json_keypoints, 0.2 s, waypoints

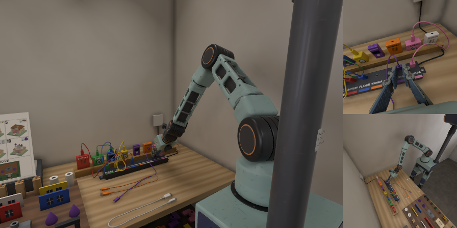R 685 -91 64, 72 -6 -70, -7 -100 1, 16. Camera -192 448 518, 78 -58 -22, -59 -80 0
{"arm": {"points": [598.9, -84.1, 147.1, 686.1, -72.9, 63.5, 683.6, -108.8, 63.8]}}

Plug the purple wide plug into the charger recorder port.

{"arm": {"points": [597.0, -84.7, 129.4, 682.4, -81.1, 44.6, 681.0, -101.2, 44.7]}}
